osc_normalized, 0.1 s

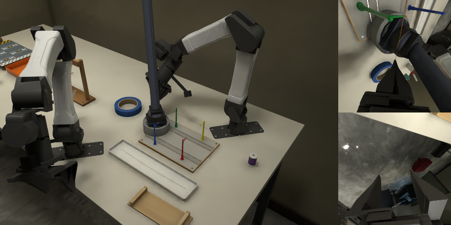R 318 -303 915, 51 6 -86, 33 91 25, 75. L -51 -2 886, 18 -65 -74, 38 -65 66, 0. Camera 853 -125 1521, -79 16 -60, 20 98 0

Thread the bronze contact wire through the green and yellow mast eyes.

[0.000, 0.000, 0.000, 0.000, 0.000, 0.000, -1.00, 0.000, 0.000, 0.000, 0.000, 0.000, 0.000, 0.60]
